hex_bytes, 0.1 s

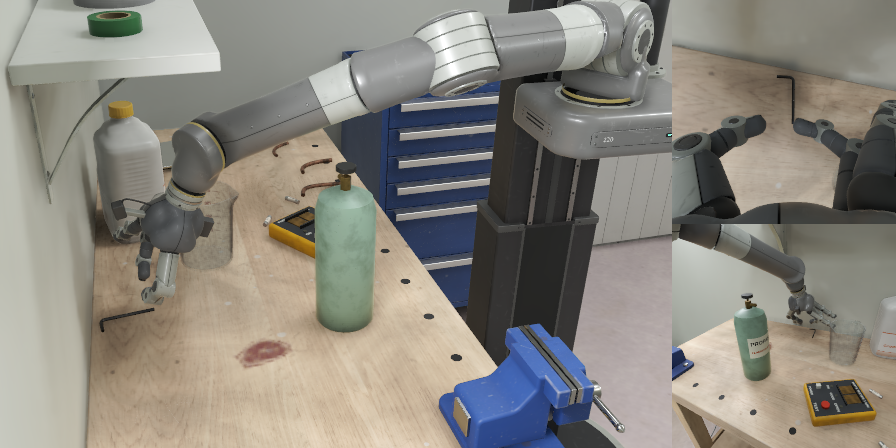R -320 662 1047, -44 90 -1, -34 -16 93, 33, tips 0 -35 159, 30 122 160, 0 22 160, -30 122 160. Camera 737, 0 46 89, 100 0 0

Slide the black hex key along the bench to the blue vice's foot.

7FE84B845800800800D6580080F802800800800800800800800800800
